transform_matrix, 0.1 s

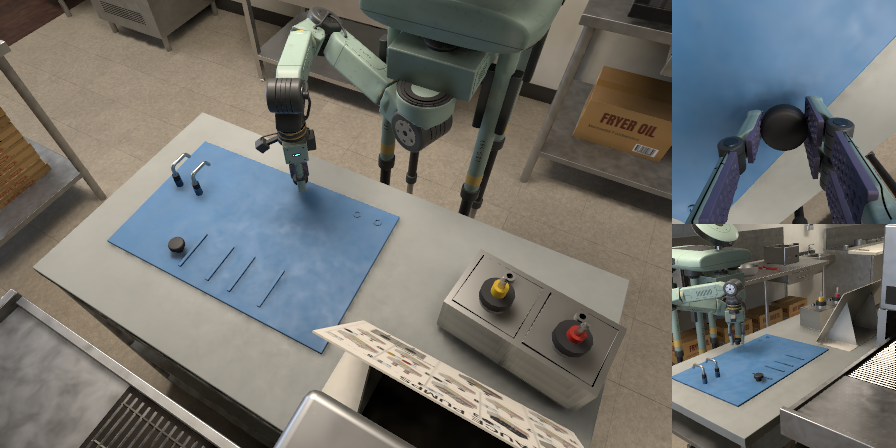R 464 -206 962, 0 0 -100, -77 -64 0, 35. Base. Camera 1031 275 1774, -49 -33 -81, -50 86 -5
matrix: 0.642 -0.767 0.003 0.464 -0.767 -0.642 0.002 -0.206 0.000 -0.004 -1.000 0.962; gripper: 0.035
base: 0.000 0.000 0.000

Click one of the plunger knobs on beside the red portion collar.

matrix: 0.642 -0.767 0.005 0.470 -0.767 -0.642 0.000 -0.180 0.003 -0.004 -1.000 0.988; gripper: 0.026
